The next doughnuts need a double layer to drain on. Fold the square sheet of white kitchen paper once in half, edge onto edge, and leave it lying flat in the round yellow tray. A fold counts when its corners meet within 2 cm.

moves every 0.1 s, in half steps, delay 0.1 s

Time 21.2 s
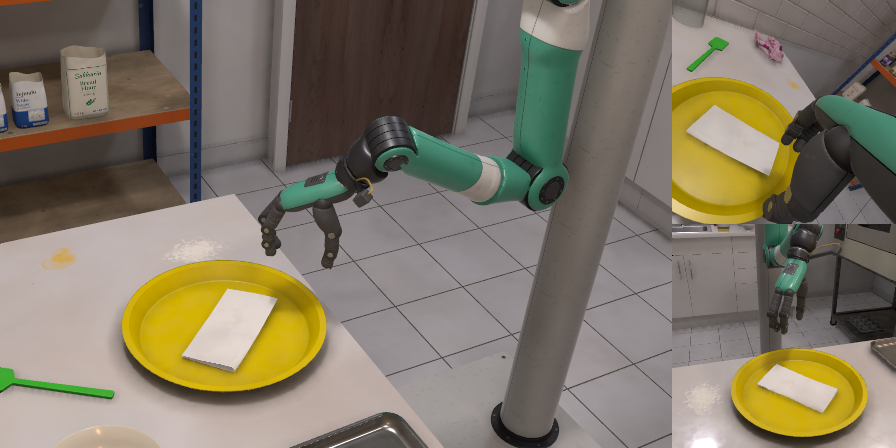C534 R509740585498600500405498530085t521505653i530611655m506611655

R539450514503500506500t500485499i500513500m500516500
R523474507t500490498
Ri500504499
Rt500497499
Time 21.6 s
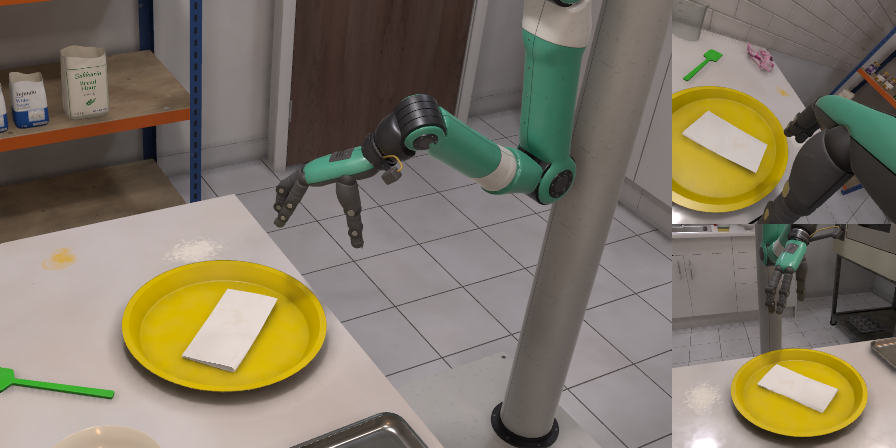C534 R515730587493600501405493530119t521488652i530626655m506629655

hold
R500500500501500501500
hold
hold
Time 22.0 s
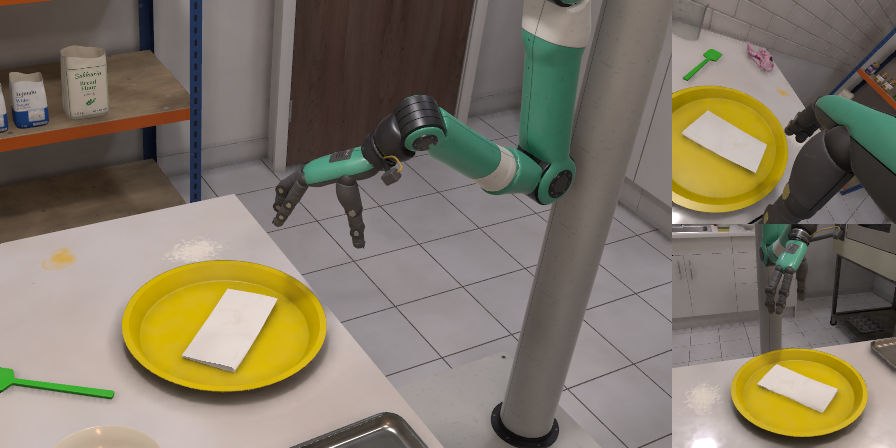C534 R515731587493600502405493530119t521486652i530630654m506630655

hold
hold
hold
hold
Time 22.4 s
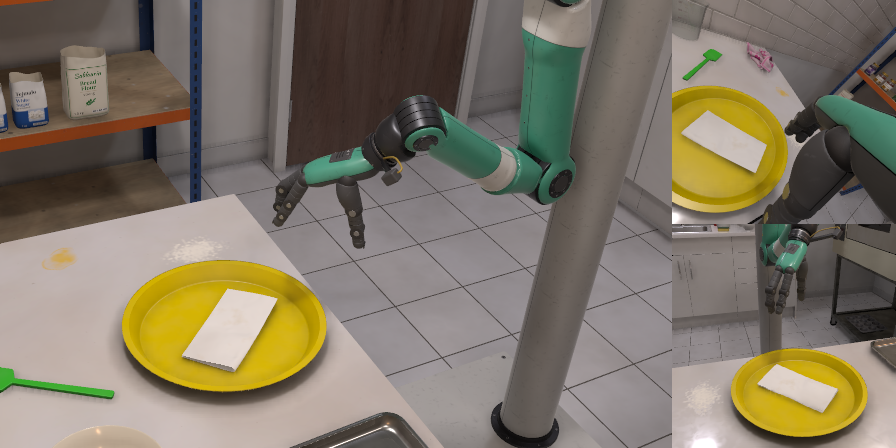C534 R515731587493600502405493530119t521486652i530630654m506630655

hold
hold
hold
hold
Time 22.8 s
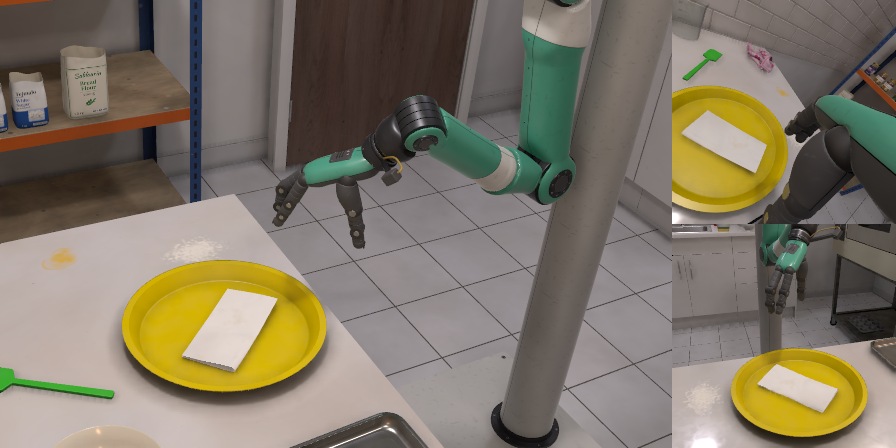C534 R515731587493600502405493530119t521486652i530630654m506630655

done
